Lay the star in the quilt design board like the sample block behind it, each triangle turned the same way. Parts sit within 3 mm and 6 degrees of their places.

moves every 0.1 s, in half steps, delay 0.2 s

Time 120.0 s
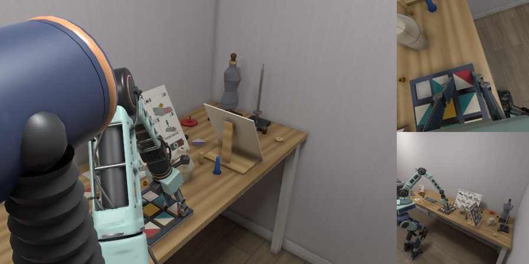C528 R485696483523594527576500435051e456567405

R492464499
R482456498500500500515
R458458496
R436468495500502498500e471488474
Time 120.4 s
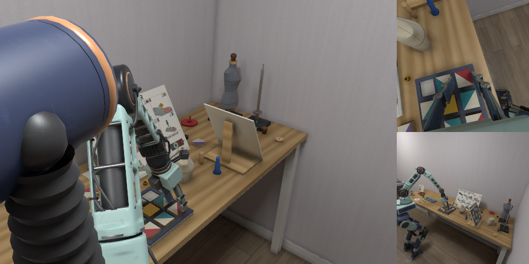C528 R483689483523593527576500435051e456563401

R417480499
R407490501502502498500
R400498504502504498500
R398500510502504498500
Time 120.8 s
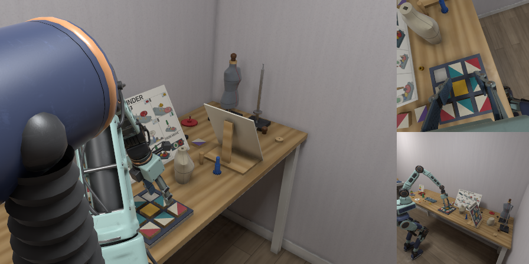C528 R466684483524593528576500434066e447562396

R403502517
R404502523500502498500
R405500531502504498500
R406500536
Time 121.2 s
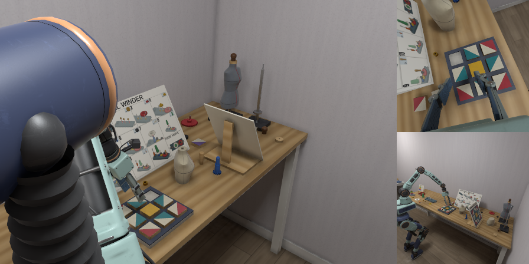C528 R444684487526592528574500433066e435568397

R407500542502502500500
R411502546502502498500
R415508547502502498500
R419514547502502498500
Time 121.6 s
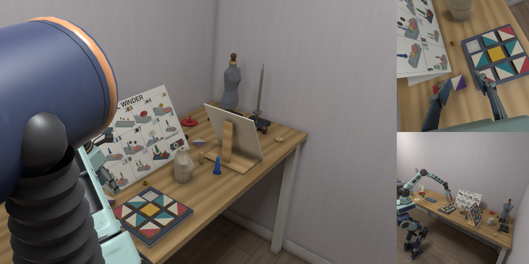C528 R424684496528592529572499431066e425578401

R436524542502502500500
R451532534504502501500
R471534522
R484532512
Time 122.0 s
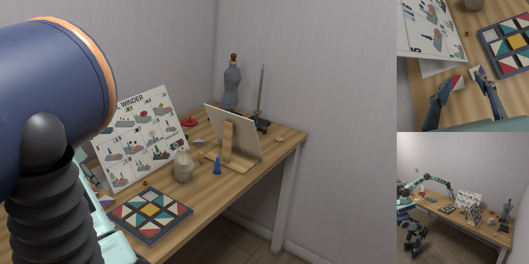C528 R408690506530591529571499429066e419594409

R495524505
R500514502
hold
hold
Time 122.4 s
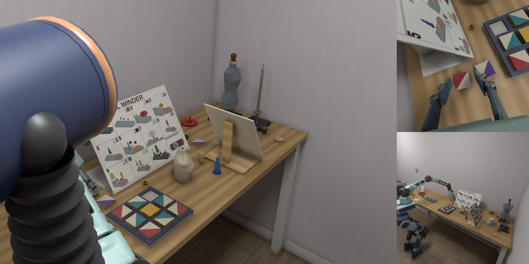C528 R407694507530591530571500429066e417599410

R500500500
hold
hold
R500500500
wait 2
R498506502500500500493
R495512505
R495520505
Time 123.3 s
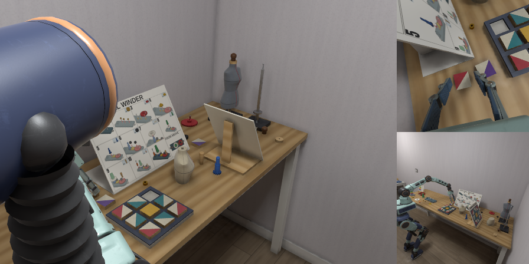C528 R407694507530591530571500429066e417599410

R495522503
R498518502
R500510502500500500479
R500504500
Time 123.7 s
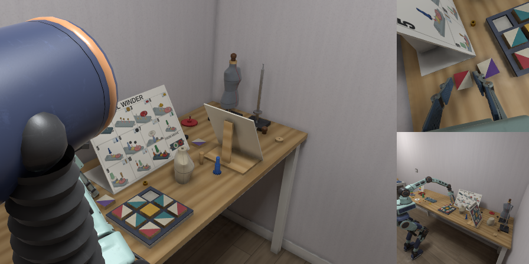C528 R406698508530591530571500429059e417603412

R500500500
hold
hold
hold
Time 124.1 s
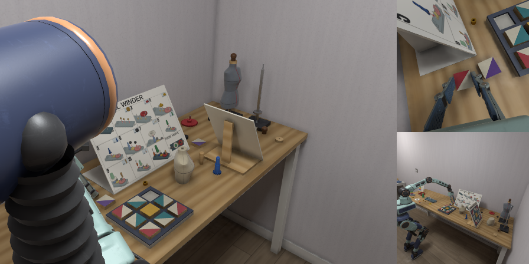C528 R406699508530591530571500429047e417603412

R500490500
R500476498
R505458495
R510444487500498500500
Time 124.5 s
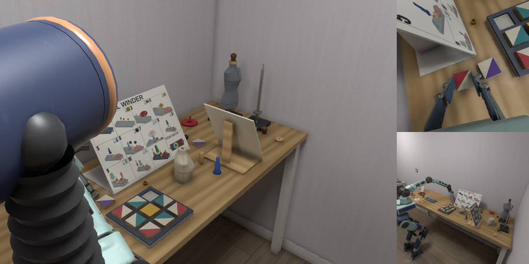C528 R406698508530591530571500429047e417602411

R524444475
R535454462500498500500
R555470453500496500500
R572484449
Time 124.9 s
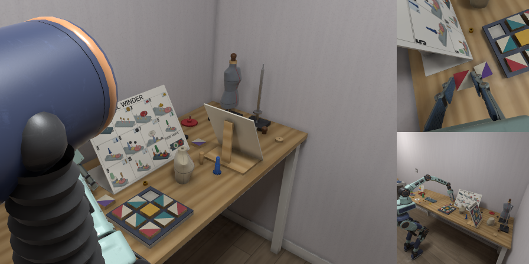C528 R410687504529591531572501430047e419588405

R586494461498496498500e539440477
R592498480498496498500
R597502501498496500500
R595502517
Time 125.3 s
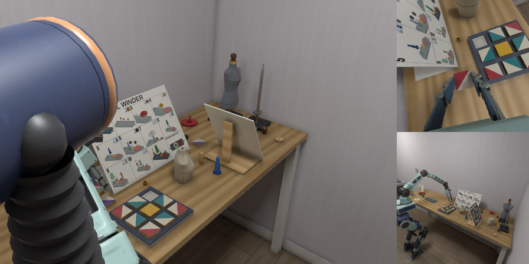C528 R429684494528591532574500433047e427574399

R595502529500496500500
R590502533
R579508529500496500500
R563516527
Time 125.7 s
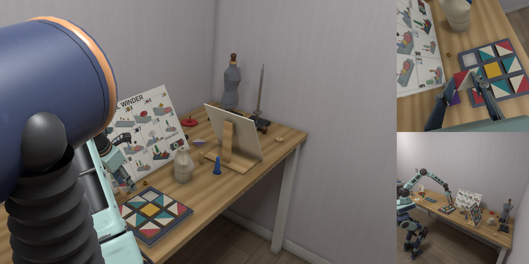C528 R447684498527591532576500435047e437572404

R544522518500498500500
R523522511
R510518503
R504514503
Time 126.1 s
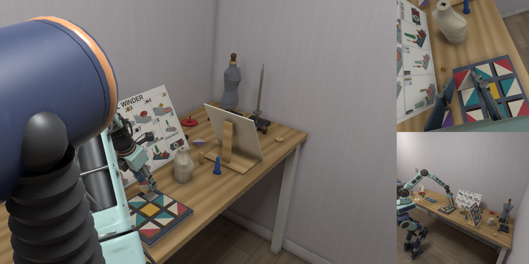C528 R459688503526591532577500436047e442574408

hold
hold
hold
hold
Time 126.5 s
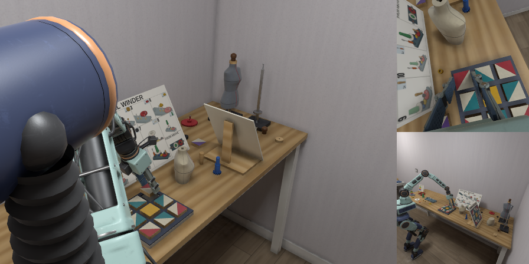C528 R460690503526591532577500436047e442575409

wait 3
R500506500500498500500
R500512500
R502516500
R502516502
R500514502
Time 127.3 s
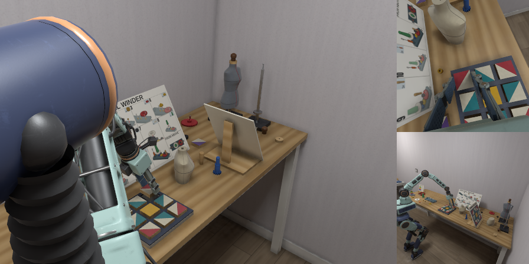C528 R460692503526591533578500437047e442576410

R500512500
R500510500
R500510500
hold
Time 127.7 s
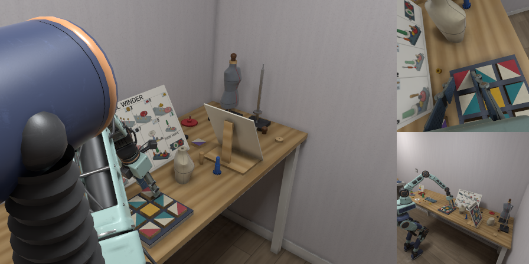C528 R460695504526591533578500437047e442578411

R500504500
hold
hold
R500502500498500500510
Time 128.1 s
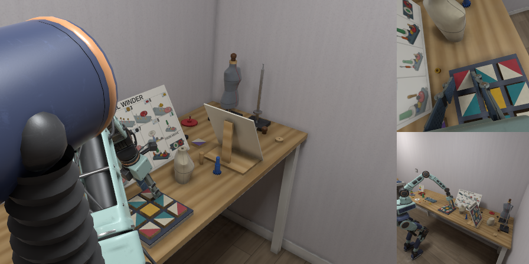C528 R460696504526591533578500437047e441578412

R500502500498500500504
hold
hold
hold
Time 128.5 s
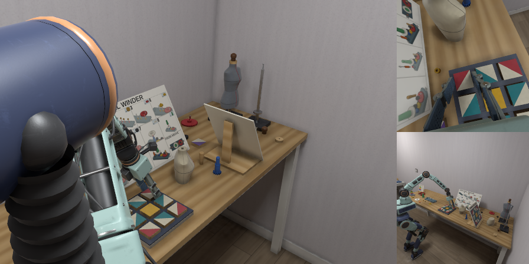C528 R460696504526591532578500437051e442579412

hold
R500488500
R500474500
R500450500
R500428500500500500540
R498418498500500500540
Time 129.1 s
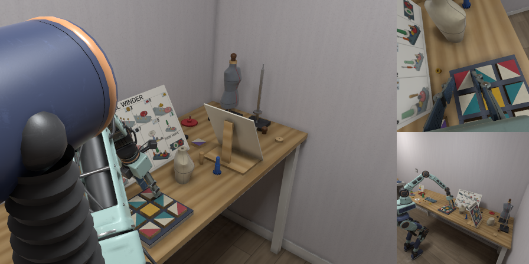C528 R460690504526591532578500437051e443576410

R498418498500500498540
R496430497500500498540
R495448493500500500540
R488472486500500500540
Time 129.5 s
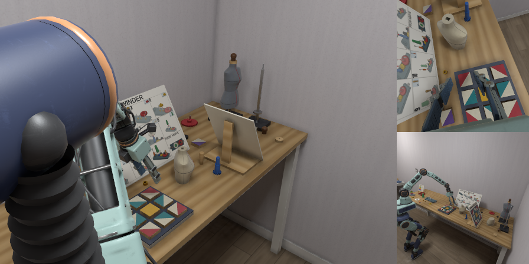C528 R460673503527591532578500437082e445568403

R483492477500500500540
R484502482500500500528
R491504489
hold
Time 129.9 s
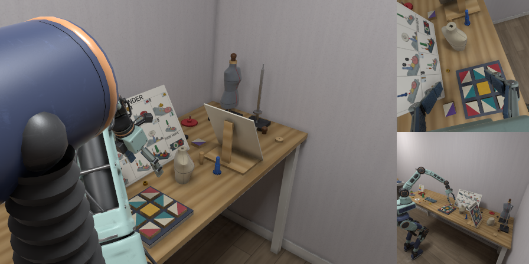C528 R457669500526591533578500437131e444565399

hold
hold
hold
hold
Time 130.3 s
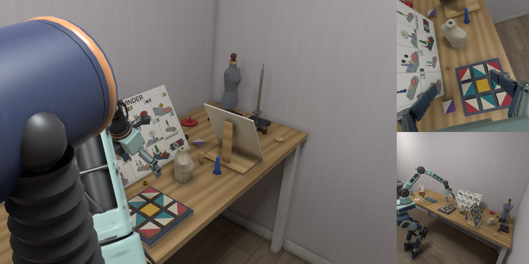C528 R456670499526591533578500437138e444565399

hold
hold
hold
hold
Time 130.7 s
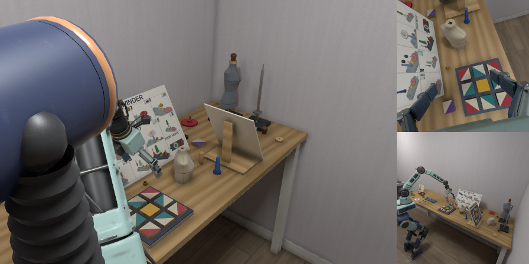C528 R456670499526591533578500437138e444565399

hold
hold
hold
hold
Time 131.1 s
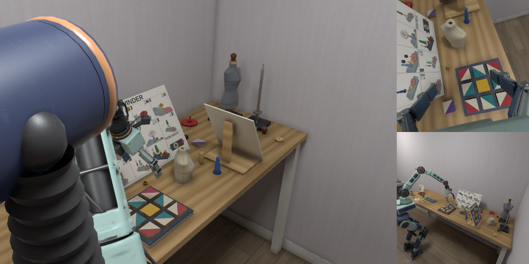C528 R456670499526591533578500437138e444565399

done
